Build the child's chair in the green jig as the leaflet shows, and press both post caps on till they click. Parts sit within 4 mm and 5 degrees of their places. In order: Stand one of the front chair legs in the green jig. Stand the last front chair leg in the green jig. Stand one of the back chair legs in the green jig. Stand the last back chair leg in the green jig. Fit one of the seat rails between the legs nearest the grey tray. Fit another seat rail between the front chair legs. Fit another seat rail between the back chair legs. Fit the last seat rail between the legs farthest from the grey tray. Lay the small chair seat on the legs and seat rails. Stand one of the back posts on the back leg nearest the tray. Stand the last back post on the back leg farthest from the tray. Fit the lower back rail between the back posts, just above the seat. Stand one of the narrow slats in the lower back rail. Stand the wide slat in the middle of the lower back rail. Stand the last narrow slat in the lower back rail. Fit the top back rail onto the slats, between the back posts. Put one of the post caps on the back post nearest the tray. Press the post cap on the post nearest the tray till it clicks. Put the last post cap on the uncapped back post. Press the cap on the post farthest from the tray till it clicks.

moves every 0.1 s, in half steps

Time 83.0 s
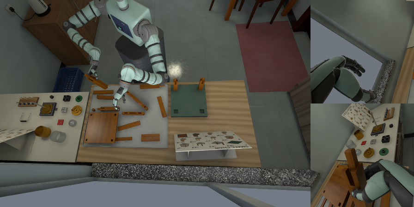C567 R353750406536531412415549482025t512520604i517558605m504559605e312705501 L422710335491589456550542575048t513491604i518431605m503431605e482736392

B499503504
B494511516
R504496502 B488521532
B483530547
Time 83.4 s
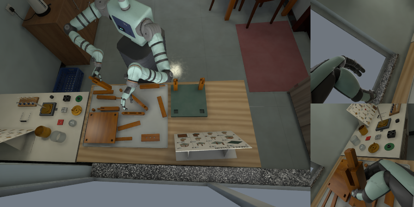C567 R365751400543530415416549476025t512520604i517558605m504559605e318705493 L439710333495589455545542579048t513491604i518431605m503431605e493736393

B479537558
B476541564
B476542564
B478538559
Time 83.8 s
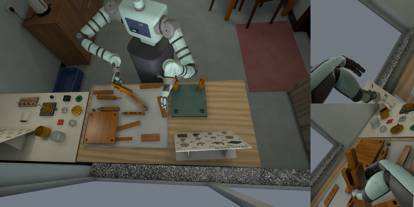C567 R410750385558531424422548460026t512520604i517558605m504559605e341705468 L495711333503589455529542586048t513491604i518431605m503431605e533736403

B482531550
L487492506 B487522536
B493512519
B499508510
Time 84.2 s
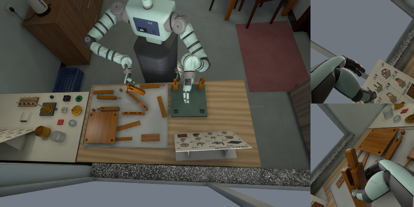C567 R430750382564531430426549453026t512520604i517558605m504559605e357705457 L519710339507589455521543588048t513491604i518431605m503431605e554735412

Rt505530488 B503514517
B506527533
B507538548
B508547558
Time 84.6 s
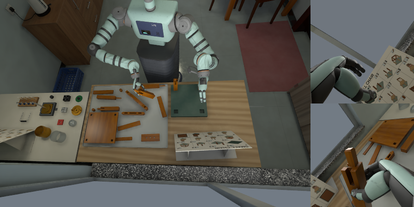C567 R453751370572530438432549445025t513520604i517558605m504559605e372705439 L547710338513589457510542590048t513491604i518431605m503431605e572736415

B508552564
B508551564
B507546558
R488494508498500498500 B506538548
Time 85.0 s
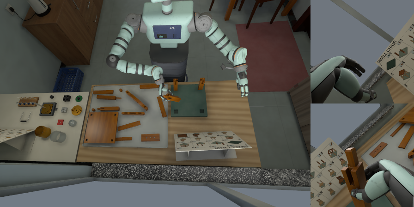C567 R495751359581531451442549435025t513520604i517558605m504559605e404705411 L593711343519589460495542591048t513491604i518431605m503431605e606736425

B505527534
R490496503 B503513517
hold
hold
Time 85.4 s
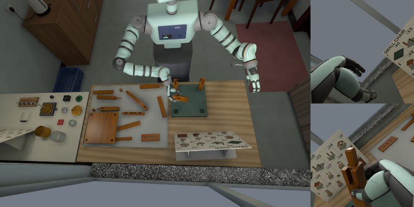C567 R509750358585530456447549431025t514520604i517558605m504559605e416705404 L608710348522589461489542590048t513491604i518431605m503431605e616735430

hold
hold
hold
hold
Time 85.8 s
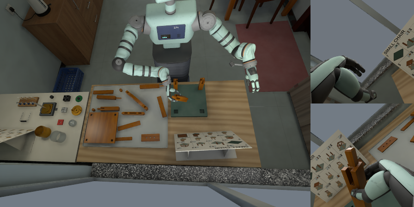C567 R509750358585530456447549431025t514520604i517558605m504559605e416705403 L608710348522589461489542590048t513491604i518431605m503431605e616736430

hold
hold
R494494517498498500500 L494494503
R496490534494494501500
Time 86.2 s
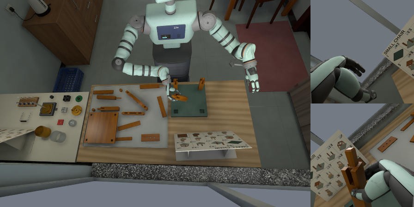C567 R508750360585530457448548429025t514520604i517558605m504559605e416705404 L607710348522589461490542590048t513491604i518431605m503431605e616736430

R498486554489488505500
R498486568485482508500t502530488
R493492558478472514500
R488502537474464519500
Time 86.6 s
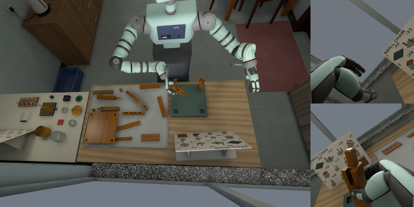C567 R508748371588532465455536418025t513520604i517558605m504559605e411704406 L608710348522589461489542590048t513491604i518431605m503431605e616736430

R485514506473462523500
R485524476477460525500e498450498
R484532448479462528500e520428486
R484534430481464528500e536436482
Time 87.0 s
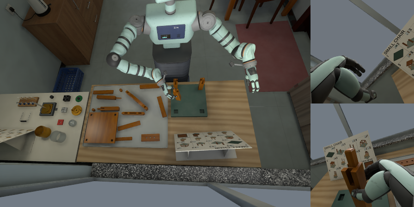C567 R505755367589544485477512403025t512520604i517558605m504559605e411695405 L607710348522589461489542590048t513491604i518431605m503431605e616736430

R485534422485470524500e540466483
R487534424489480521500e538492484
R488538444492488515500e534516486
R492540467497494508500
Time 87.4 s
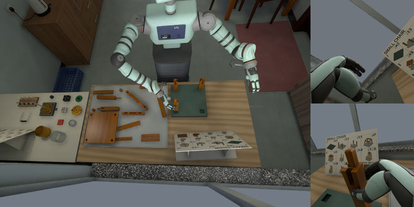C567 R503765351582557496495501400025t512520604i517558605m504559605e419692402 L608710348522589461489542590048t513491604i518431605m503431605e616736430

R497534488
R498524498
R498510502498500500500
hold
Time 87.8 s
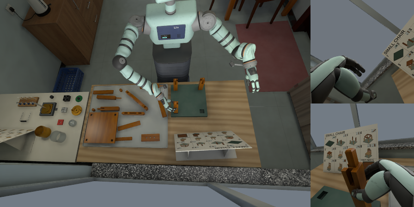C567 R502770350582557497495501400025t512520604i517558605m504559605e420698402 L607710348522589461489542590048t513491604i518431605m503431605e616736430

hold
R500496502500502500500
R500500500
R500502498
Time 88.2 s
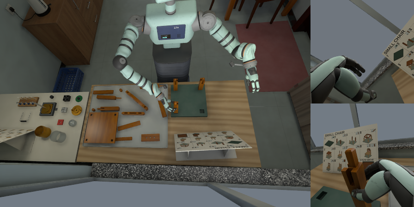C567 R503771350582557496495501400025t512520604i517558605m504559605e420698401 L607710348522589461489542590048t513491604i518431605m503431605e616736430

R500504500
R500506502
R500506504
R498506504
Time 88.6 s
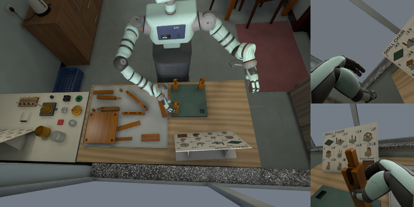C567 R503773350582557496495500400025t512520604i517558605m504559605e421700401 L607710348522589461489542590048t513491604i518431605m503431605e616736430

R498506502500502500500
R498508502
R498508502
R498506502
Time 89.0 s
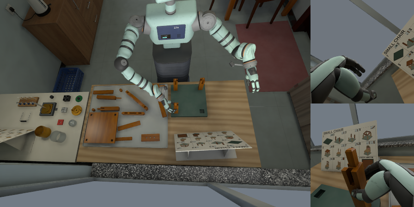C567 R503775349582557495494501400025t513520604i517558605m503559605e421702401 L607710348522589461489542590048t513491604i518431605m503431605e616736430

R498506504
R498506504
R500506502
R500506502
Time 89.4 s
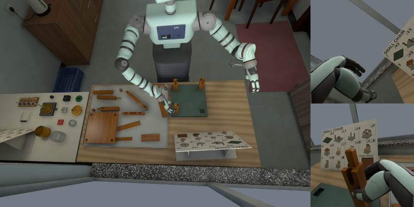C567 R503777350582557495494501400025t513520604i517558605m504559605e421704401 L607710348522589461489542590048t513491604i518431605m503431605e616736430

hold
R498498502
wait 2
Rt503523492i500484495m500491496
Rt501508498i500494499m500497499
Rt500499500i500501500m500501500
Ri500502500m500502500
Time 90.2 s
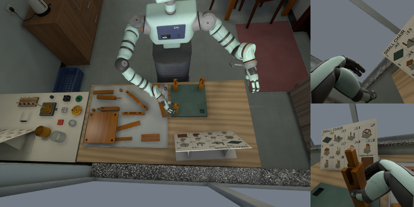C567 R503778349582557495494501400028t513518604i517558605m503559605e421704401 L607710348522589461489542590048t513491604i518431605m503431605e616736430

Rt500499500i500502500m500502500
Rt500499500i500502500m500502500
Rt500494500i500505500m500505500
Rt500490500i500509500m500510501
Rt500493500i500507500m500507500
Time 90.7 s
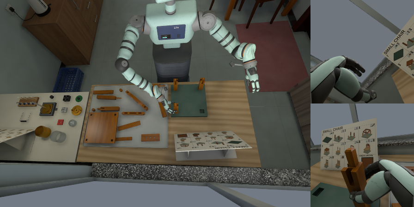C567 R503778349582557495494501400039t513513604i517565606m503565605e421704401 L607710348522589461489542590048t513491604i518431605m503431605e616736430

Rm500504500
hold
Ri501501500
hold
Rt500501500
hold
R488490503
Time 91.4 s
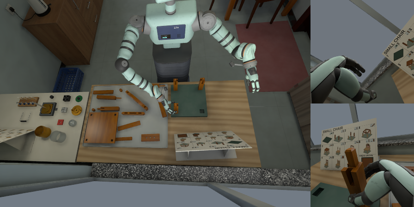C567 R503778349582557495494501400047t513509604i518569606m503569605e421704401 L607710348522589461489542590048t513491604i518431605m503431605e616736430

R475482503
R467474504
R463472506
R469476504
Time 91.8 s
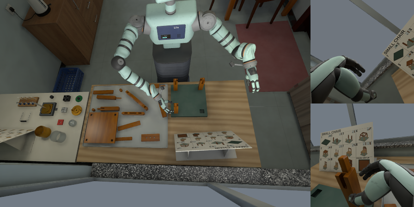C567 R496773350582557495494500400046t513510604i518569606m503569605e416700403 L607710348522589461489542590048t513491604i518431605m503431605e616736430

R477482503
hold
R498494502
hold
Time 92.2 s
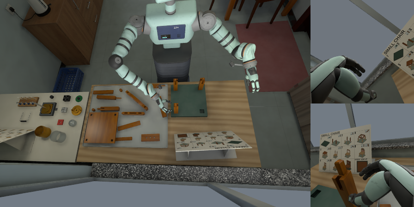C567 R494771350582557495494501400046t513510604i518569606m503569605e413698404 L607710348522589461489542590048t513491604i518431605m503431605e616736430

hold
R494494515498496500500t500503500i500497500m500497500
R490488533496490502500t500504500i500498500m500499500
R484482552494486501500t501514498i499491499m500496499
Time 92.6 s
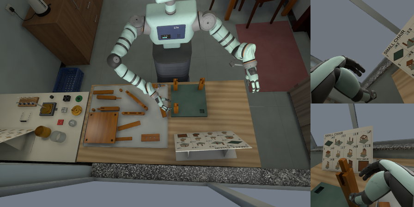C567 R492770355582558498499498400042t513512604i518567606m503567605e411697405 L607710348522589461489542590048t513491604i518431605m503431605e616736430

R478480568490480501500t500501500i500499500m500499500
R469480577484468502500t501512499i500491499m500495500
R459480574479460504500t499496501i500501500m500499501
R455484553479458504500i500501500e442510546
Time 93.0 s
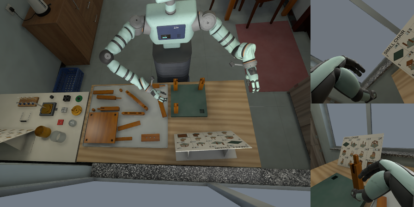C567 R485766370579560509523485404031t513519604i518562605m503564605e398697414 L607710348522589461489542590048t513491604i518431605m503431605e616736430

R454494533479460506500e471494525
R454502515479458506500e502474498
R452508498479454506500
R450516478479454506500
